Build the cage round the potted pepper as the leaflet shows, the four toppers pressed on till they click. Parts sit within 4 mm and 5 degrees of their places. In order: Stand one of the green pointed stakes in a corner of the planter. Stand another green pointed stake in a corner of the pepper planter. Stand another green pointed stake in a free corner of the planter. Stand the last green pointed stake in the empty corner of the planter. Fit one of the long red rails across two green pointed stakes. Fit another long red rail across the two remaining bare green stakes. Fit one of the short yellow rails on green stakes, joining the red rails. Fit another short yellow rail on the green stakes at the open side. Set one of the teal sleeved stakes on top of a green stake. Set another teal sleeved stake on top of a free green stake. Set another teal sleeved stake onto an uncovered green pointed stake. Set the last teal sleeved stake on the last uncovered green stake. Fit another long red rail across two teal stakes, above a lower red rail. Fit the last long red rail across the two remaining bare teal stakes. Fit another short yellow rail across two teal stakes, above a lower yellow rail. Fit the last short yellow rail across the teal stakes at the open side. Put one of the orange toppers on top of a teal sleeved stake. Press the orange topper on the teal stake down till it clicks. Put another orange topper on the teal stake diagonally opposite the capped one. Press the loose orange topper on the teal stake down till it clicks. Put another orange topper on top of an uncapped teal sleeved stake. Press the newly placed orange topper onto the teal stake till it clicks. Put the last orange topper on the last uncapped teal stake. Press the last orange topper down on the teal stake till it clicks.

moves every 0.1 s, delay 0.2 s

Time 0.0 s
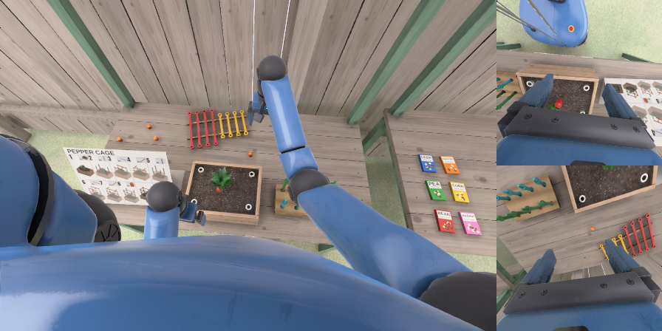C563 R521658367500600500402500520094e542624295 L455681289500600500402500520094e453638211

hold
B499502501
B497507504
B494514508
B491521512
B488527515
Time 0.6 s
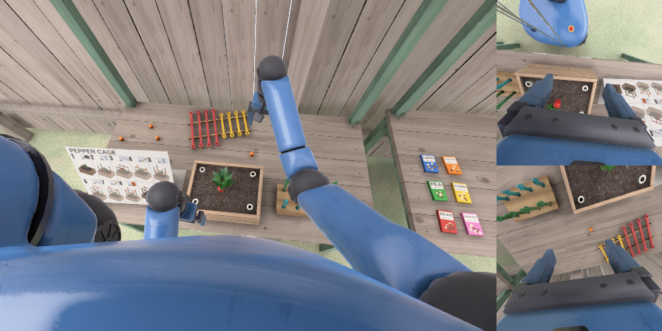C563 R520658367500600500402500520094e542624294 L454681289500600500402500520094e452638211

B486532518
B484536521
B482539523
B481541524
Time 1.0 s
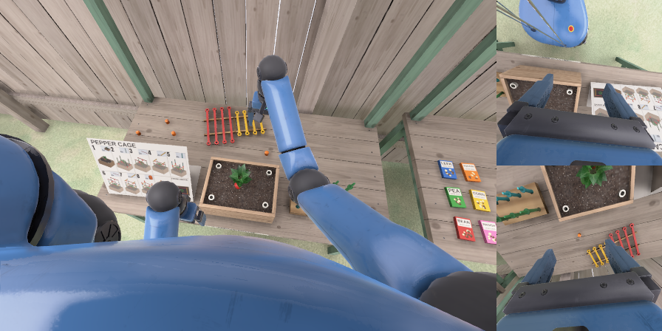C563 R521658367500600500402500520094e545624295 L455681289500600500402500520094e455638212

B481542524
B481541524
B481540524
B482538523
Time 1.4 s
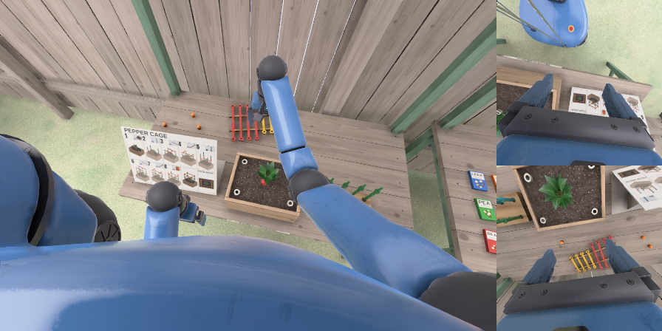C563 R521658367500600500402500520094e545624295 L455681289500600500402500520094e455638212

B485534520
B487530517
B489525515
B492519511
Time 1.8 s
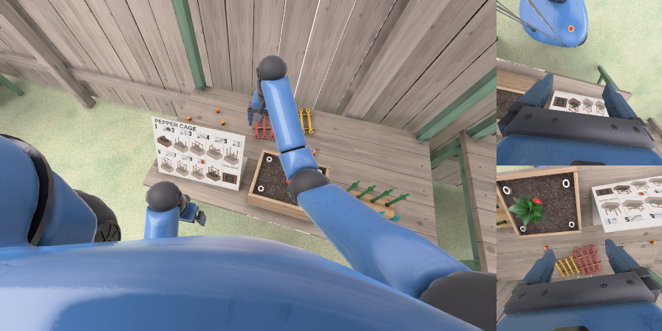C563 R521658368500600500402500520094e545624295 L456681289500600500402500520094e455638212

R502500500 B495512507
hold
hold
hold
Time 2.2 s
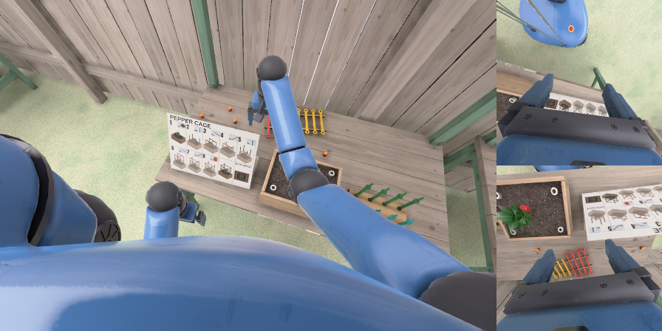C563 R521658367501600500402500520094e544624295 L456681289500600500402500520094e454638211

hold
hold
hold
R510502500501500500497
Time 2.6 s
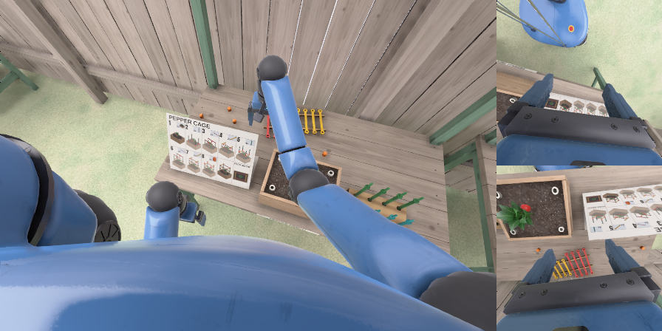C563 R521658367500600500402500520094e541624294 L455681289500600500402500520094e452638211

R525505501502501500491
R540508501502501499500
R548510500502501499485
R551511498503502500500
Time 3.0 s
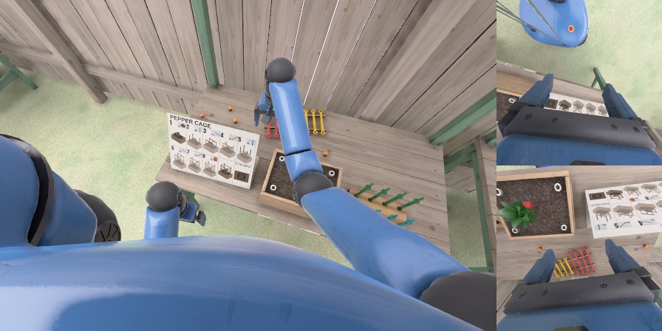C563 R529659368500600502402500521090e546626293 L455681289500600500402500520094e453638211

R550511497504502499494
R549511495503502499500
R549511492503502499494
R549511490503501499500
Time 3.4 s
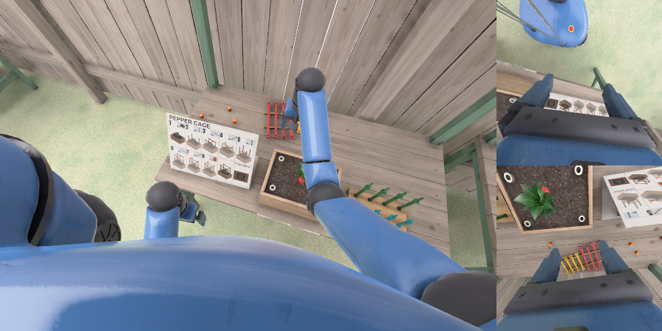C563 R550664367501600507403500523073e554632288 L455681289500600500402500520094e452638211

R549511487503501499495
R549511485503502498500
R547512483503502498494
R546511481503502499500
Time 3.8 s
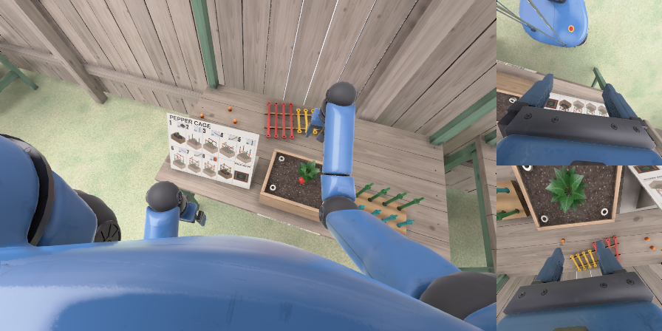C563 R572669361502599511403500525062e563637281 L455681289500600500402500520094e453638211

R545511479503502499494
R544511477503501499500
R543511476503501499494
R544511476503502499500
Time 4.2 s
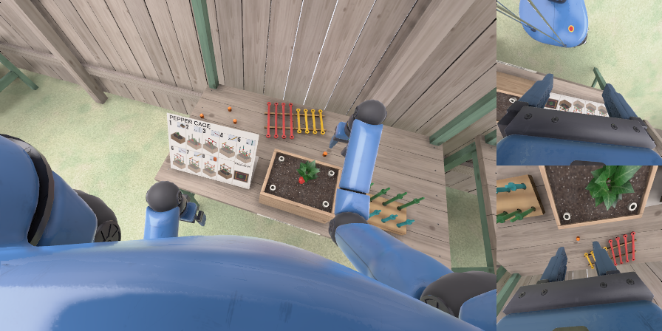C563 R593674352504599516404500528050e569641272 L455681289500600500402500520094e453638211

R544511476503502498494
R543511475503502498500
R542512476503502499496
R540517477503501499500
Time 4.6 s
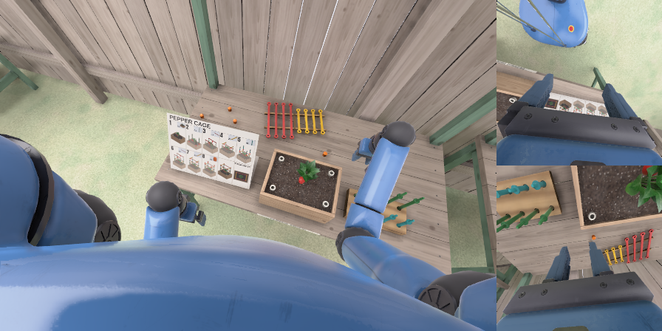C563 R612679342506598520405500530038e573644262 L455681289500600500402500520094e453638211

R536523480502501499500
R526531485501501499500
R516536491501501499500
R507532496
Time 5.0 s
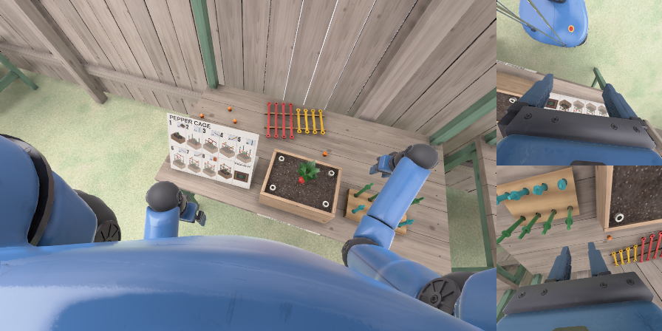C563 R629688332508597524405499532034e576645256 L455681289500600500402500520094e453638211

R502522499500500499497
R500511500500500499497
hold
hold
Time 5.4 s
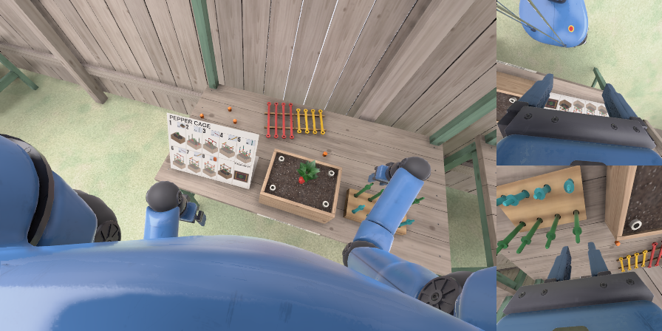C563 R632701330509597524405500532034e576646254 L455681289500600500402500520094e453638211

hold
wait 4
R501499500
hold
hold
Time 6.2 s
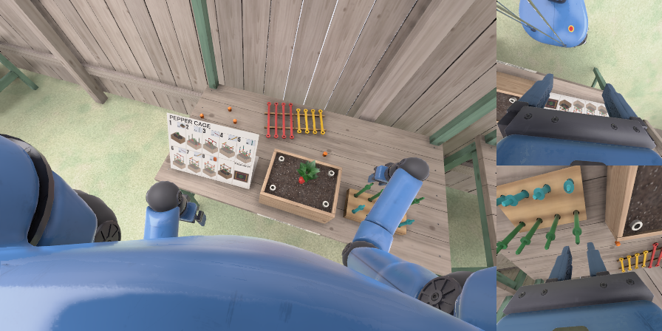C563 R632701330509597525405500532031e576646254 L455681289500600500402500520094e453638211

hold
R500508499
R500517499
R500522499
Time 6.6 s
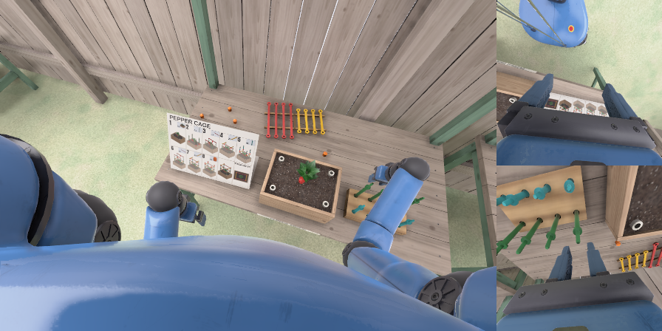C563 R632701330509597525405500532031e576646254 L455681289500600500402500520094e453638211

R500522500500500500469
R500519500
R500514500
hold
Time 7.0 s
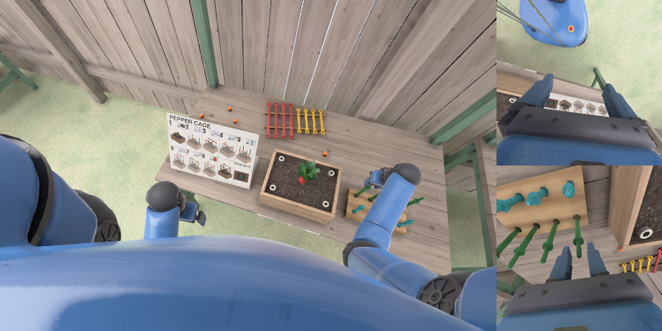C563 R632711330509597524405500532031e576646254 L455681289500600500402500520094e453638211

R500501500
hold
hold
hold
hold
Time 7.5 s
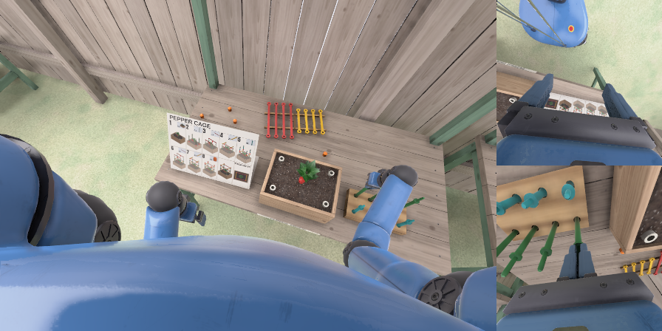C563 R632713330509597524405500532008e577646255 L455681289500600500402500520094e453638211

R500487500
R500473500
R498462501
R494455503
R486454509500498501500
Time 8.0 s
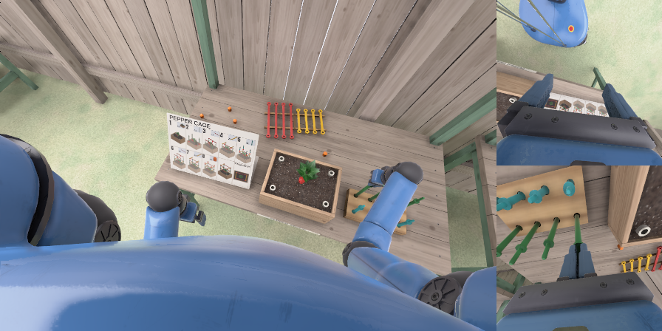C563 R632706330509597524405500532008e576646254 L455681289500600500402500520094e452638211

R477459516500497501500
R469468523500496500500
R463477527500495500500
R460481529500494500500
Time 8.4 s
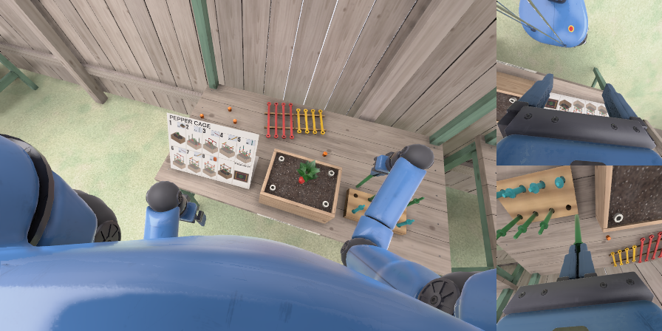C563 R625687335508597525404500530008e575646256 L455681289500600500402500520094e452638211

R459482529500494500500
R459482528500494501500
R460482528500494501500
R460482528500494500500
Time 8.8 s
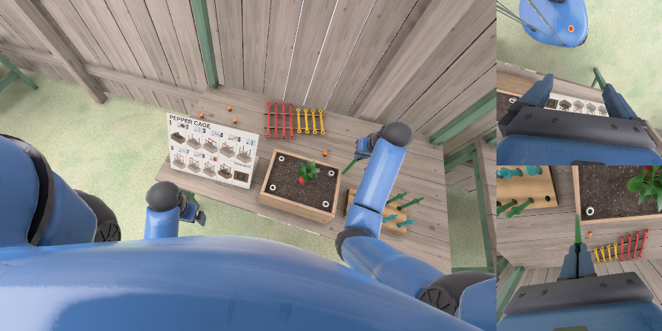C563 R607678348506597525402501521008e573644262 L455681289500600500402500520094e453638211

R459482528500495500500
R458483527501495501500
R456485523501494501500
R453487518500493500500
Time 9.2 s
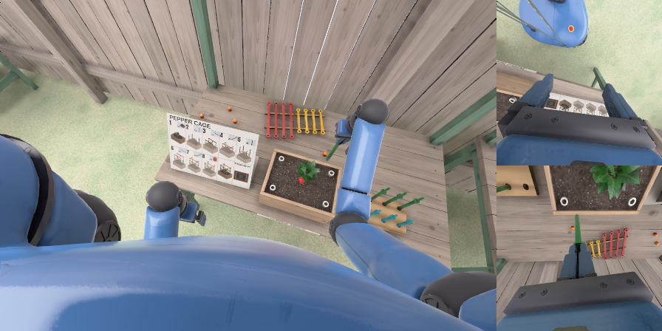C563 R589670361504597526401500513008e569641272 L455681289500600500402500520094e452638211

R451489513500494500500
R449493507500494500500
R448498502500494501500
R451504499500495501500
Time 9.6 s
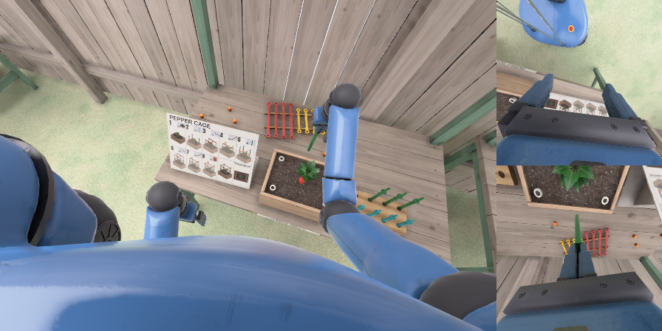C563 R568665368501597526400500504008e563638279 L455681289500600500402500520094e453638211

R457512497500495500500
R469524497500496500500
R481532497
R492530498
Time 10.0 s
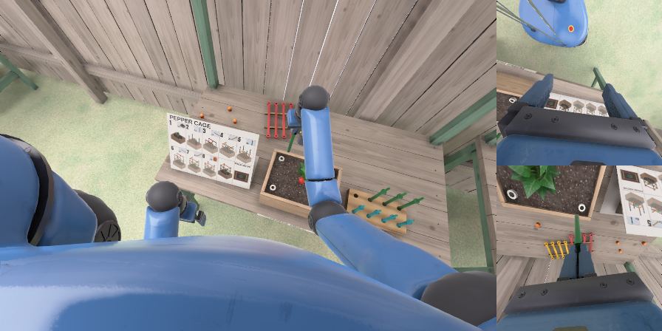C563 R547669368499597526400500495008e556638278 L455681289500600500402500520094e453638211

R498522500
R500512500
hold
hold
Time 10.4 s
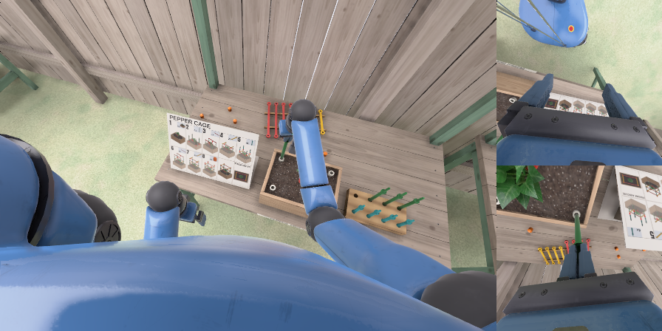C563 R544680368499597525400500495008e554640275 L455681289500600500402500520094e453638211

hold
R501501500
R501504500
R501508499
R500511499
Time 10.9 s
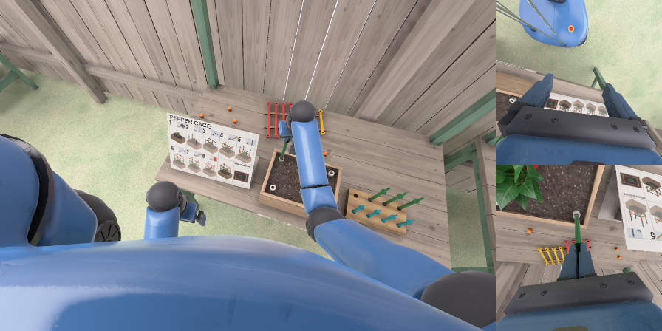C563 R544681368499597526400500495008e555640275 L455681289500600500402500520094e453638211

R500512500
R500513500
R500513500
R500513500
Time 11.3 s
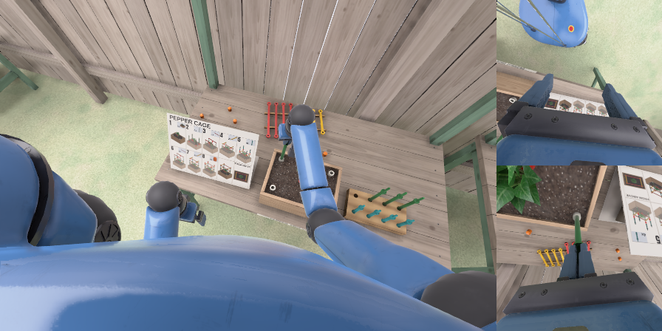C563 R544686367499597526400500495008e555640274 L455681289500600500402500520094e453638211

R500512500
R500512500
R500510500
R500507500
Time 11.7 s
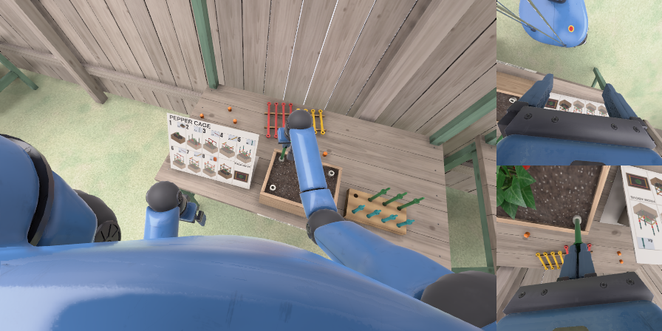C563 R544691368499597526400500495008e555641273 L455681289500600500402500520094e453638211

R500503500
hold
hold
R500500499500499500516
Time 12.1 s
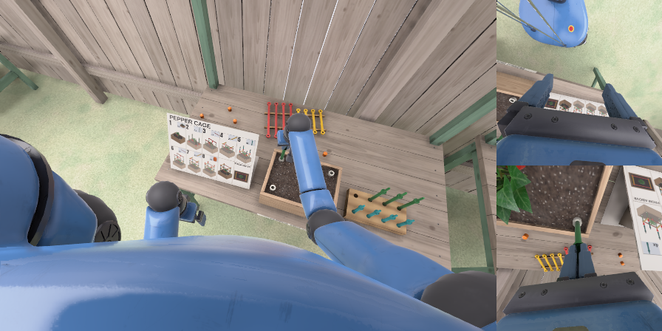C563 R544695368499597526400500495008e555641273 L455681289500600500402500520094e453638211

hold
R500500500500500500500
hold
hold
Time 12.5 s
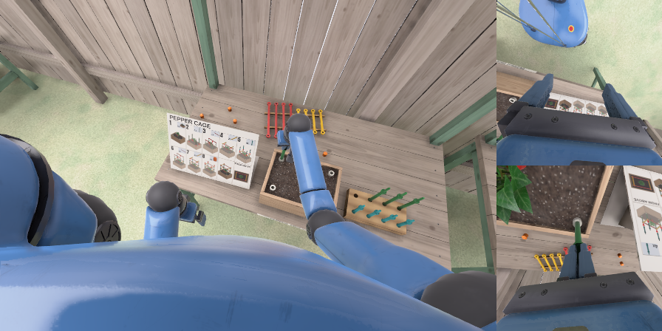C563 R544695367498597526400500494010e555641273 L455681289500600500402500520094e453638211

hold
hold
hold
R500487500
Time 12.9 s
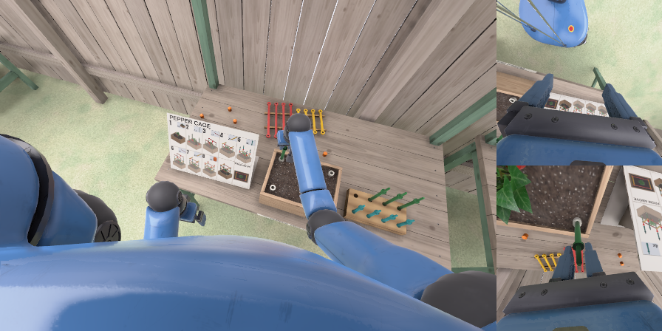C563 R544695368498597526400500494024e555641273 L455681289500600500402500520094e453638211

R501473500
R502462499
R504457498500501500500
R513462495501503500500
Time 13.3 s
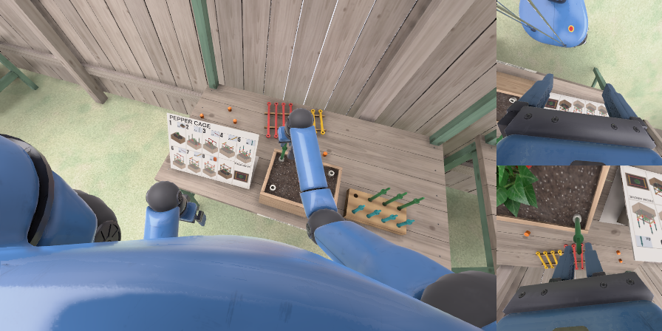C563 R544687367498597526400500494024e555641274 L455681289500600500402500520094e453638211

R523472492502505500500
R534486487502508500500
R543497483502510500503
R548503481503510500500
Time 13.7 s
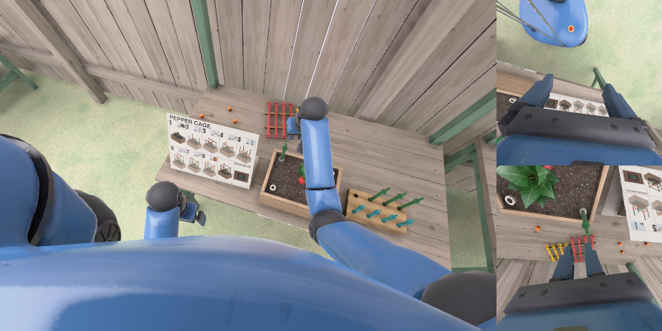C563 R552672365500596528400500500024e557641273 L455681289500600500402500520094e453638211

R549506481503510499500
R548507481503510499500
R548506481503511499500
R548506481503511499500
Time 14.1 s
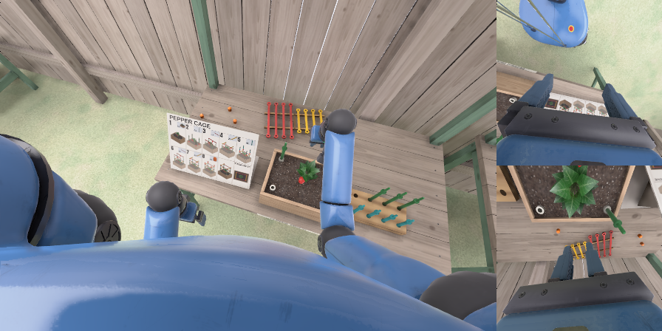C563 R573674356505595532401500515027e562645264 L455681289500600500402500520094e452638211

R548507481503511499500
R548506482503510498500
R549506481503510498503
R549506481503511499500
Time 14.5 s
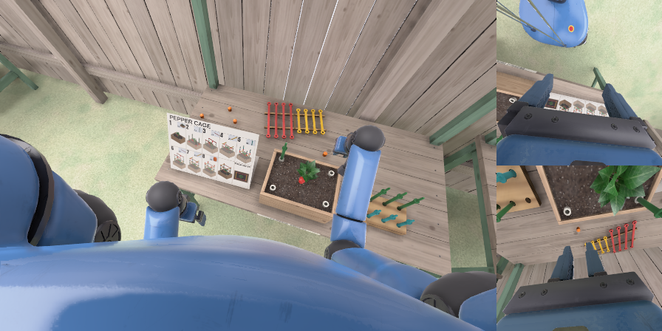C563 R594677348511593535405499532027e565647255 L455681289500600500402500520094e453638211

R549506481503511498500
R549506481503510498500
R548507480503510498504
R548506480503511498500
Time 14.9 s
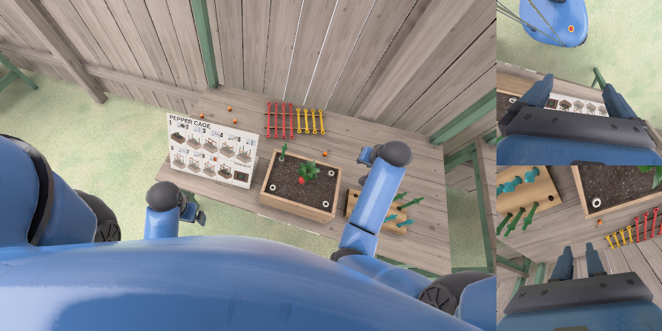C563 R616679339519591537411500546029e568648250 L455681289500600500402500520094e453638211

R548507481502511498500
R545512482502510497500
R540519484502509497500
R529528488502506498500
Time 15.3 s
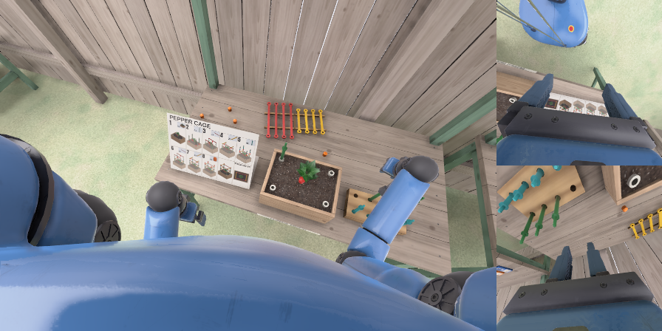C563 R637683330527589537420499560031e571648249 L455681289500600500402500520094e453638211

R517533493501504499500
R508530497
R502522500
R499511500
